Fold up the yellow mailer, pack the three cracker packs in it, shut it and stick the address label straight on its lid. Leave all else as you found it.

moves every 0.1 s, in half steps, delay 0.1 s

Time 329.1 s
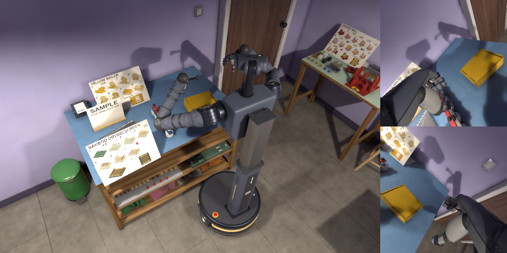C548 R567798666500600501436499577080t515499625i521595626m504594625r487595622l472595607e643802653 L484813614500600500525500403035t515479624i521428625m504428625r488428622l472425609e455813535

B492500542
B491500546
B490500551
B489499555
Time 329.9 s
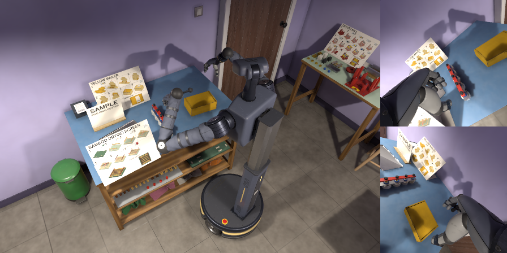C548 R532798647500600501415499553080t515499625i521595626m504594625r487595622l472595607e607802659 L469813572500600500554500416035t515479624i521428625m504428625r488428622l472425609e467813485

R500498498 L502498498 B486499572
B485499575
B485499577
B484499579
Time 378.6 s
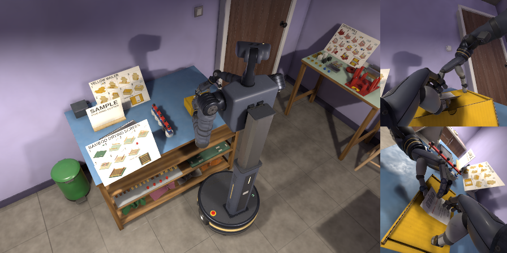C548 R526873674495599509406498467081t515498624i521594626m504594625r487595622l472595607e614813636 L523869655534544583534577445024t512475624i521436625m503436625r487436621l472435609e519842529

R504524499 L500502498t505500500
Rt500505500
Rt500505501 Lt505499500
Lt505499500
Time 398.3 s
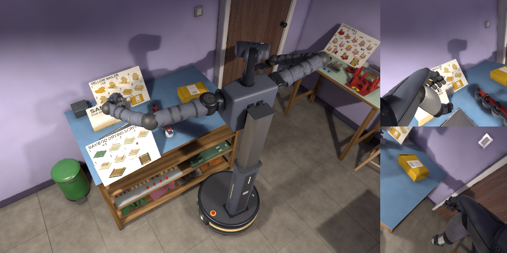C548 R625821670500600500436500577080t515499625i521594625m504595625r487595622l472595607e700742607 L388802581526579555539543419050t515486624i521421625m504421625r487421622l473418609e448761495

L473466508536474497500
L467468499534470495500
L461472490531466494500
L458480482527464492500e510502478
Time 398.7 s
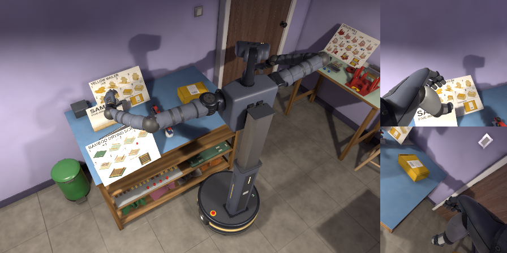C548 R625821670500600500436500577080t515499625i521594625m504595625r487595622l472595607e700742607 L380795582513562577556560443050t515486624i521421625m504421625r487421622l473418609e450763490

L454486477525462491500e510496480
L456490476520462490500e510496482
L460492484514464491500e507498486
L467492497509466494500e501498494
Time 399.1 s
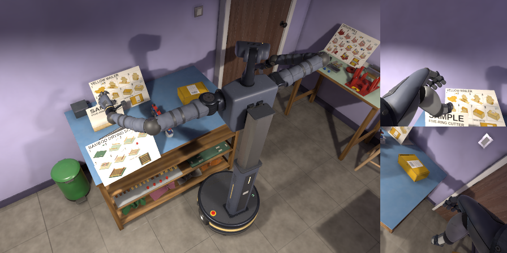C548 R625821670500600500436500577080t515499625i521594625m504595625r487595622l472595607e700742607 L370792578494549587572562470050t515486624i521421625m504421625r487421622l473418609e452762487

L476494511504472497500e500498500
L486498523497476496500e496498503
L495504534489482496500
L503512536477488499500
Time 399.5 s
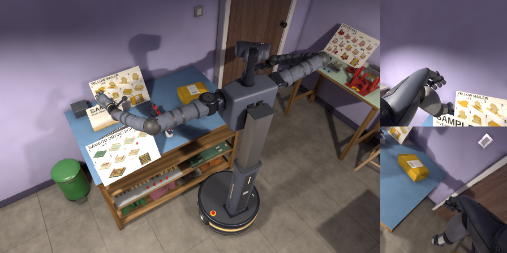C548 R625821670500600500436500577080t515499625i521594625m504595625r487595622l472595607e700742607 L366792582480551583578559482050t515486624i521421625m504421625r487421622l473418609e451762488

L507514533462494506500
L507512523446502513500
L502506508433508522500
L496500491428510527500
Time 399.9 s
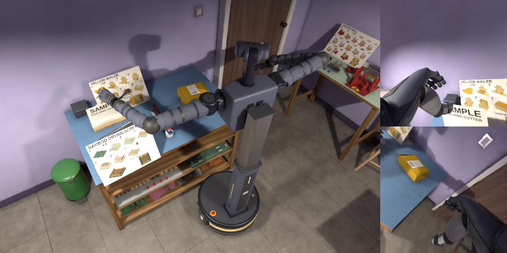C548 R625821670500600500436500577080t515499625i521594625m504595625r487595622l472595607e700742607 L367796586473576559573556460050t515486624i521421625m504421625r487421622l473418609e450762490

L494494479428514529500
L494490471430514527500
L495486464433514522500
L497482458435516520500
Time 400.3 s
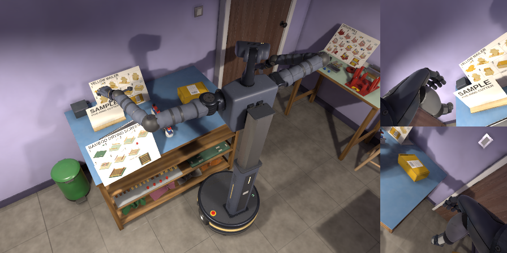C548 R625821670500600500436500577080t515499625i521594625m504595625r487595622l472595607e700742607 L365794579461591517558538428050t515486624i521421625m504421625r487421622l473418609e449760492

L499480453438516515500
L500482451444514507500
L499488447451510498500
L499502445457502488500
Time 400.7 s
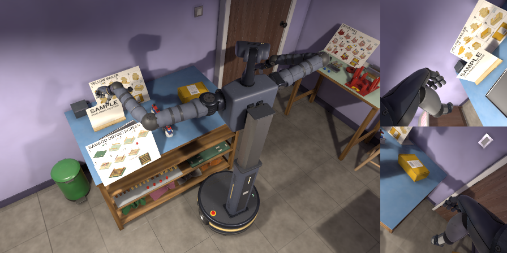C548 R625821670500600500436500577080t515499625i521594625m504595625r487595622l472595607e700742607 L365791566456588483547507412050t515486624i521421625m504421625r487421622l473418609e448760494

L502518442465496477500
L507532443475490466500
L512542449484484462500
L516544458490482461500e493502524
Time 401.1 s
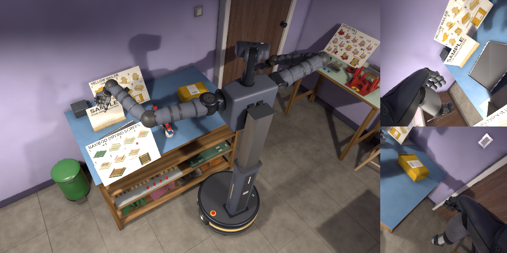C548 R625821670500600500436500577080t515499625i521594625m504595625r487595622l472595607e700742607 L366796555474590465550481416050t515486624i521421625m504421625r487421622l473418609e447759498

L519542463492484463500e490504522
Re500500502 L523536471495486466500e492514522
L523532475496486470500e493514518
Re500500502 L527534474496486468500e495516517
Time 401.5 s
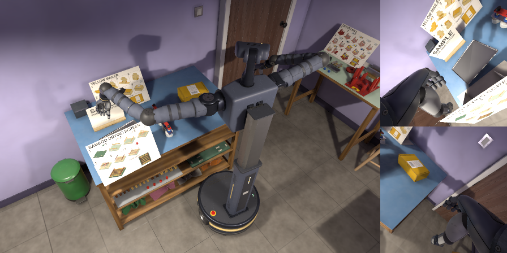C548 R625821670500600500436500577080t515499625i521594625m504595625r487595622l472595607e700742607 L373805547505591459552462424050t515486624i521421625m504421625r487421622l473418609e445761503

L522526479497490474500
L519520484498492480500
L516516489501494484500
L513512491499496486500
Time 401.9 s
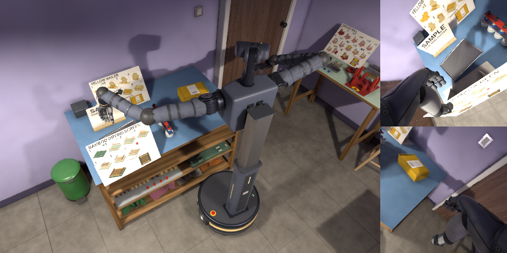C548 R625821670500600500436500577080t515499625i521594625m504595625r487595622l472595607e700742607 L378810543523588459550453427050t515486624i521421625m504421625r487421622l473418609e444762505

L509506494500498490500
L505502497
L504502497500498498500
hold
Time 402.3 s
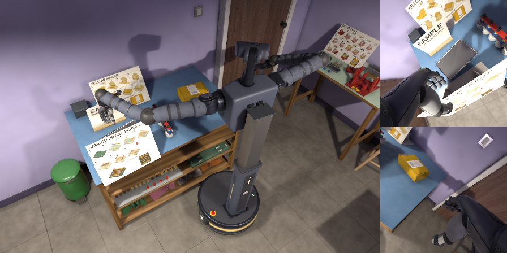C548 R625821670500600500436500577080t515499625i521594625m504595625r487595622l472595607e700742607 L379811542528587459548450428050t515486624i521421625m504421625r487421622l473418609e444763506

L500500500
hold
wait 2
L501540496
L504580489
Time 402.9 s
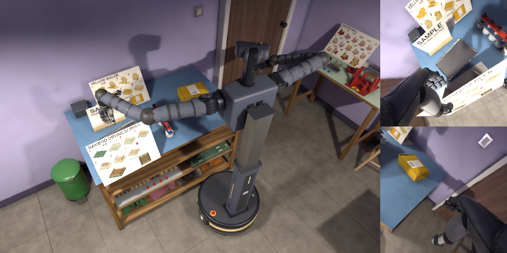C548 R625821670500600500436500577080t515499625i521594625m504595625r487595622l472595607e700742607 L380814542528587459548450428050t515486624i521421625m504421625r487421622l473418609e444763506

L507582482500500502500
L508566480500500502500
L512552481
L514544481
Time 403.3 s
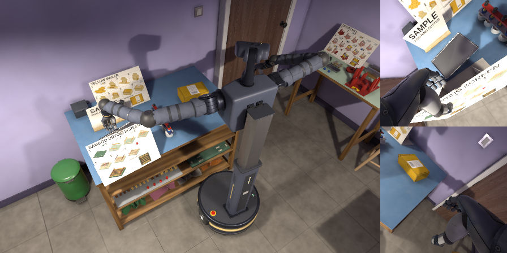C548 R625821670500600500436500577080t515499625i521594625m504595625r487595622l472595607e700742607 L381830538528587458548450428050t515486624i521421625m504421625r487421622l473418609e446764502

L514540479
L514538481
L508524488
hold
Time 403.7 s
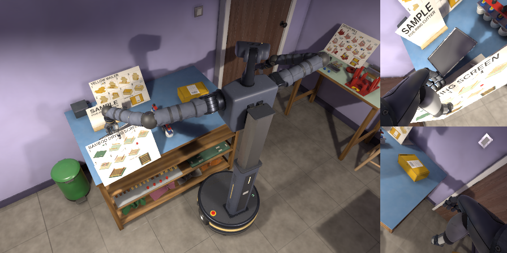C548 R625821670500600500436500577080t515499625i521594625m504595625r487595622l472595607e700742607 L384837534528587458549450428050t515486624i521421625m504421625r487421622l473418609e447763499

L500500500
hold
Lt500495500i500504500m500504500r500504500l500505500
L500500498t500494500i500505500m500505500r500505500
Li500505500m500505500r500505500l500505500
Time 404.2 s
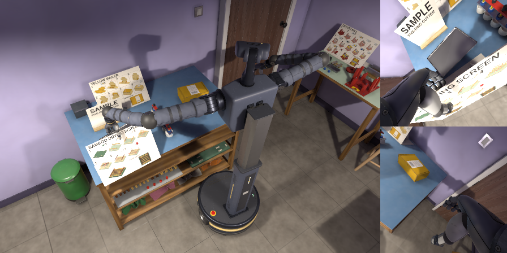C548 R625821670500600500436500577080t515499625i521594625m504595625r487595622l472595607e700742607 L384837534528587458549450428049t515485624i521421625m504421625r487421622l473419609e447762498

Lt500496500i500505500m500505500r500505500l500505500
Lt500496500i500504500m500505500r500505500l500505500
Li500504500m500505500r500505500l500505500
Lt500496500i500504500m500505500r500505500l499505500
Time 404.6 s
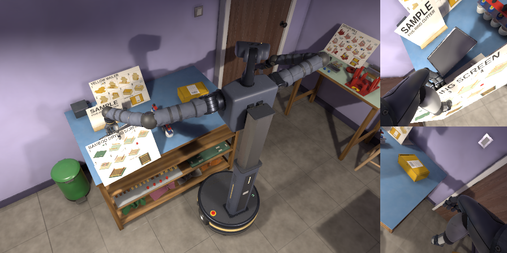C548 R625821670500600500436500577080t515499625i521594625m504595625r487595622l472595607e700742607 L384837534528587459549450428034t515478624i521429625m504429625r487429622l473427609e447762498

Lt500496500i500504500m500505500r500505500l499505500
Lt500496500i500504500m500505500r500505500l500505500
Lt500496500i500504500m500505500r500505500l500505500
Lt500496500i500504500m500505500r500505500l500505500
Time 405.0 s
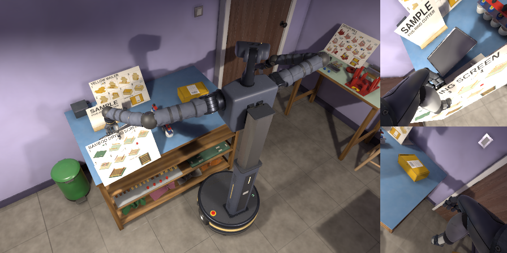C548 R625821670500600500436500577080t515499625i521594625m504595625r487595622l472595607e700742607 L384837534528587459549450428025t515474624i521433625m504435625r487435622l472433609e447762498

Lt500496500i500504500m500505500r500505500l500505500
Lt500495500i500505500m500505500r500505500l500505500
Lt499495500i500505500m500505500r500505500l500505500
Lt499495500i500505500m500505500r500505500l500505500
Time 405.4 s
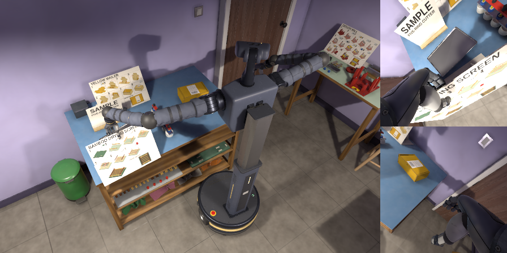C548 R625821670500600500436500577080t515499625i521594625m504595625r487595622l472595607e700742607 L384837534528587459549450428014t516469624i521439625m504441625r487441622l472439609e447762498

Lt500495500i500505500m500505500r500505500l500505500
Lt500495500i500505500m500505500r500505500l500505500
Lt500495500i500505500m500504500r500504500l500504500
Lt500495500i500505500m500500499
